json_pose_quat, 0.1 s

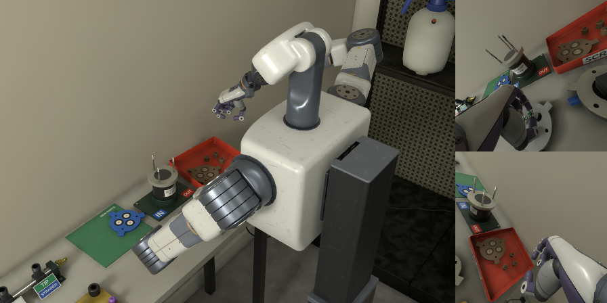R 528 -320 183, 0 0 -100, 90 43 0, 15, tips 17 26 106, 17 68 108, 6 44 74, -10 40 66, -21 39 59. L 388 -48 31, 0 0 -100, -97 -25 0, 6, tips 18 -32 107, 18 -60 109, 7 -45 63, -10 -43 56, -22 -42 51. Base. Camera -473 859 1227, 52 -60 -61, -76 -65 -1
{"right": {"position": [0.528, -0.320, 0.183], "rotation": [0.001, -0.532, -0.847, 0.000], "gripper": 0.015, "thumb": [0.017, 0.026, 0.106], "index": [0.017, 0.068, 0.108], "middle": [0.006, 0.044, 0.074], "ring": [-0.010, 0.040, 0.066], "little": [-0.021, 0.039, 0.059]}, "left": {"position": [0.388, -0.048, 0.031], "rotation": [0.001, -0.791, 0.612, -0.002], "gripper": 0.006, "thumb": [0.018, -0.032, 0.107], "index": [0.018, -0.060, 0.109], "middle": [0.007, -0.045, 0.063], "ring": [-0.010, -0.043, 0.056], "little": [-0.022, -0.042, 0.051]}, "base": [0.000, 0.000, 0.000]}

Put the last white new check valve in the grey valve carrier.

{"right": {"position": [0.529, -0.320, 0.183], "index": [0.018, 0.069, 0.108]}, "left": {"position": [0.387, -0.048, 0.021], "rotation": [0.000, -0.791, 0.612, 0.000], "gripper": 0.000, "thumb": [0.020, -0.051, 0.096], "index": [0.023, -0.040, 0.095], "ring": [-0.010, -0.042, 0.056]}}
